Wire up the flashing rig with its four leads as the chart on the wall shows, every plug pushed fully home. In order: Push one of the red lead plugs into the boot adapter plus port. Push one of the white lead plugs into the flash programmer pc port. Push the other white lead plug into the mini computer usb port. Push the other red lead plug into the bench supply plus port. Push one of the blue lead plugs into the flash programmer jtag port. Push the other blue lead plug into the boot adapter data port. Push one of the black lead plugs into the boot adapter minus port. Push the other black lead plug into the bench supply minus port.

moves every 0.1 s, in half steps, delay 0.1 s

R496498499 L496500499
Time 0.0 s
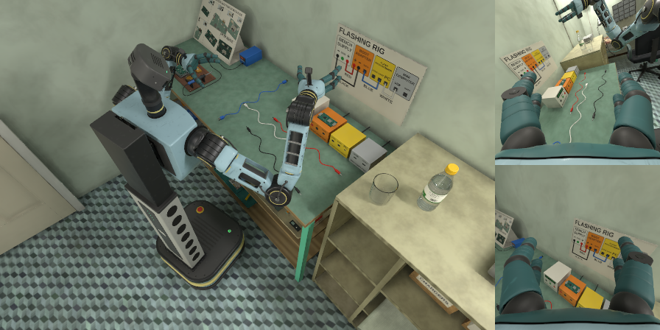C552 R546671474537507593592482465112t519434631i519566631m481566631r481434631e509738401 L440710541582507443445539426112t519566631i519434631m481434631r481566631e363765535

B500498497
B501492489
L499498497 B503485477
B504477466
B504470456
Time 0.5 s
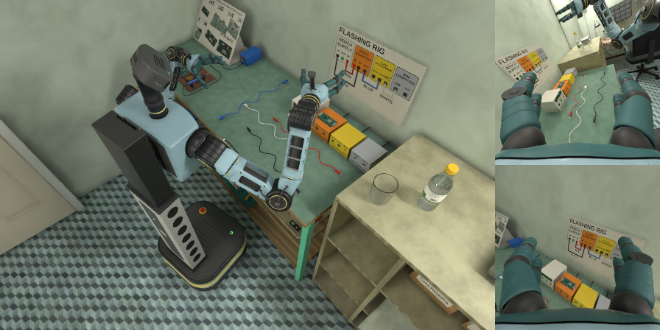C552 R550670465542507591590482460112t519434631i519566631m481566631r481434631e510738396 L447710537579507439442539429112t519566631i519434631m481434631r481566631e369765535

B505463446
R500500494 B505458438
B505454432
B506450427
B506448424
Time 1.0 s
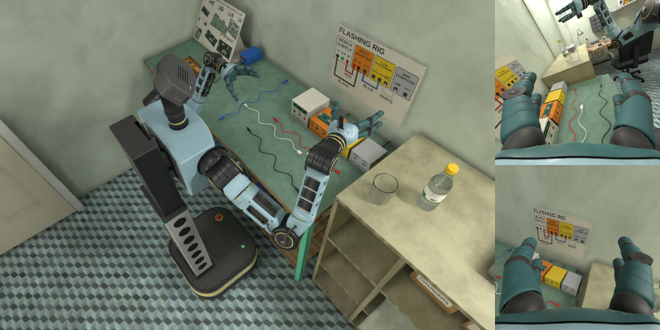C552 R569671416561507579579482441112t519434631i519566631m481566631r481434631e514738361 L485710510563507423427539444112t519566631i519434631m481434631r481566631e405765527

B506447422
B506447422
B506449425
B505451429
B505455434
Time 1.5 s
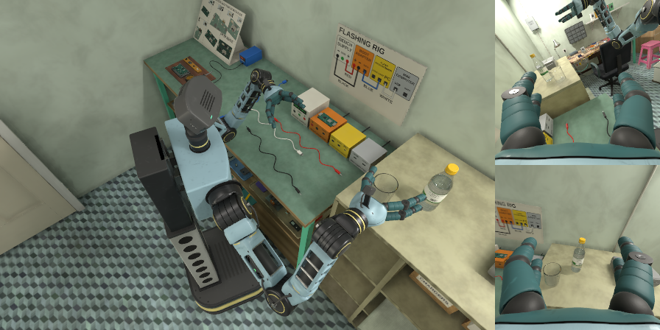C552 R576671350581507558559483421112t519434631i519566631m481566631r481434631e507738314 L522710464538507408414539467112t519566631i519434631m481434631r481566631e451765503

B505460440
B505465448
B504472458
B503479469
B502487481
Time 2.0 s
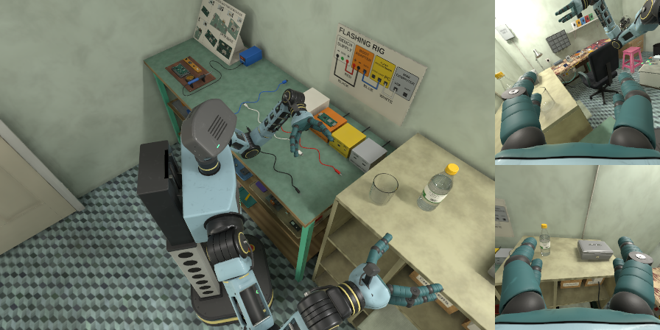C552 R569671305591507541542483411112t519434631i519566631m481566631r481434631e493738281 L539710428519507402409539485112t519566631i519434631m481434631r481566631e478765479

B501494492
L498500506
hold
hold
hold
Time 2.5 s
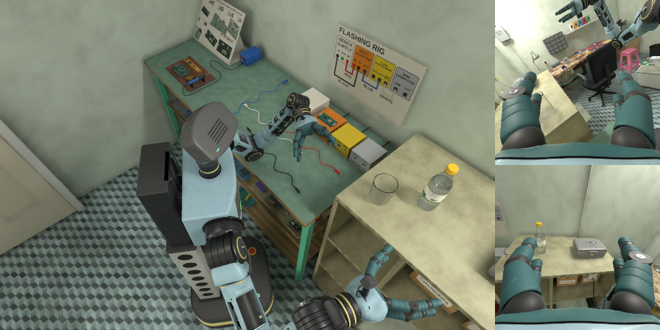C552 R568671301592507539540482410112t519434631i519566631m481566631r481434631e490738276 L540710424517507402409539487112t519566631i519434631m481434631r481566631e483765474

hold
L498496499497500501500
L499488497491500507500e501498503
L501476492481502517500e501498504
L503460486471504528500e502496507
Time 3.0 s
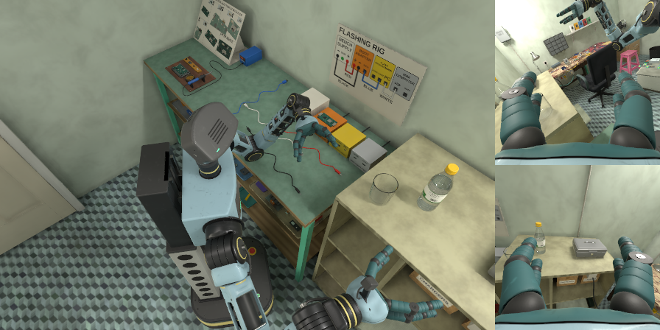C552 R568671301592507539540482410112t519434631i519566631m481566631r481434631e490738276 L540709423517505402408537486112t519566631i519434631m481434631r481566631e483765474

L507444481458508540500e504494508
L511430481445512555500e503494510
L520418484432516572500e502494511
L533412490422520589500e502492513
L551412501414528607500e503492516
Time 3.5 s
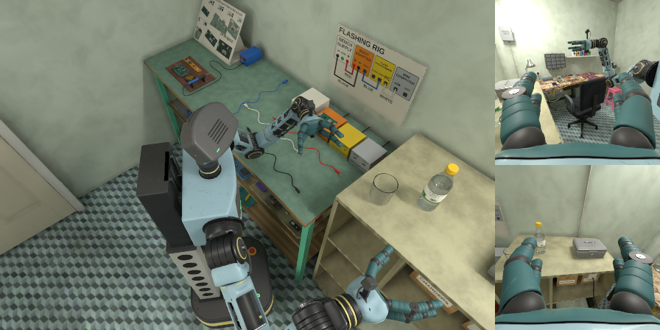C552 R568671301592507539540482410112t519434631i519566631m481566631r481434631e490738276 L543696419513477403401498487112t519566631i519434631m481434631r481566631e484764476

L574420513405534626500e502490518
L599436526397540638500e502490518
L616454532393542643500e505488517
L620466525393538636500e514482515
L607472508402530622500e524476515
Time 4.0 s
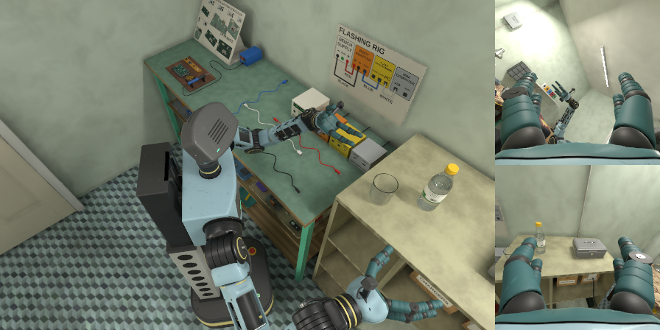C552 R568671301592507539540482410112t519434631i519566631m481566631r481434631e490738276 L561680422531437429441429537112t519566631i519434631m481434631r481566631e485761480

L586478484413522609500
L563490461428514602500e542460513
L535500438450504593500e550452513
L498504416485494579500e557440514
L475522402529482568500e566424512
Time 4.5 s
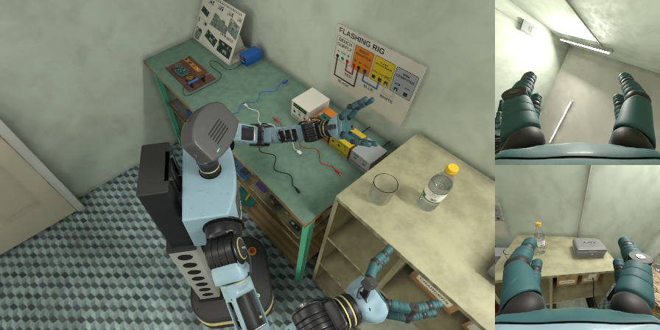C552 R568671300592507539540482410112t519434631i519566631m481566631r481434631e490738276 L577676417570443457499439580112t519566631i519434631m481434631r481566631e492755482

L506580422566476576500e567410515
L576672478581470607500e564400518
L624750556579464638500
L618778624567456653500e543406517
L567758666556454655500e533412516
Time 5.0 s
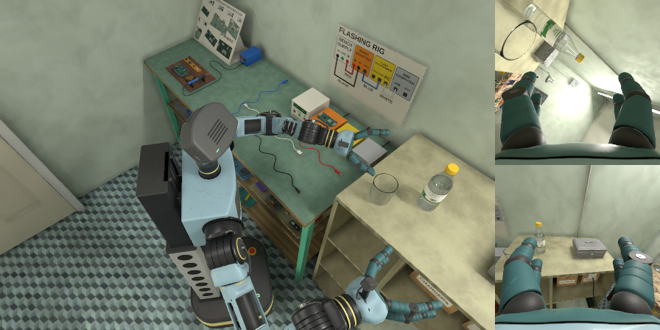C552 R568671300592507539540482410112t519434631i519566631m481566631r481434631e490738276 L589705411592517466534424555112t519566631i519434631m481434631r481566631e504739484

L505710678544456647500e528416512
L457654669533462637500e523422508
L430600651523468621500e517430506
L419558628514474605500e514440503
L421526604507480587500e510448501
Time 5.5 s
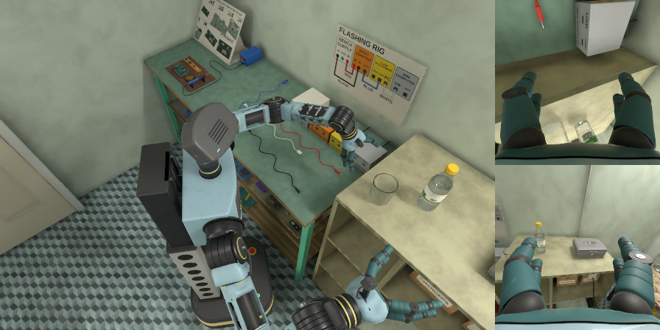C552 R568671301592507539540482410112t519434631i519566631m481566631r481434631e490738276 L587744444541591500577465554112t519566631i519434631m481434631r481566631e509724488

L430506579503484571500e509456499
L444496557500488553500e510466495
L461492537500492536500e506478496
L478494522499496521500
hold
